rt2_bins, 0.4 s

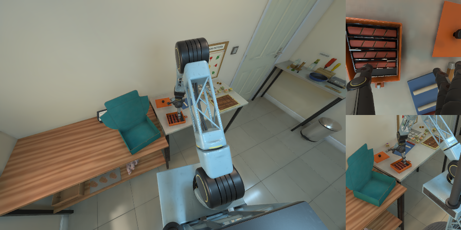R 773 -25 66, 19 1 -98, 98 3 19, 152, tips 0 -93 176, 30 124 157, 0 90 178, -30 123 158. Camera 15 186 918, 62 -14 -77, -22 -98 0

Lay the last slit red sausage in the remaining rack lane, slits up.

0 144 98 145 128 128 128 26 128 138 128 128 128 128 128 118 128 128 128 128
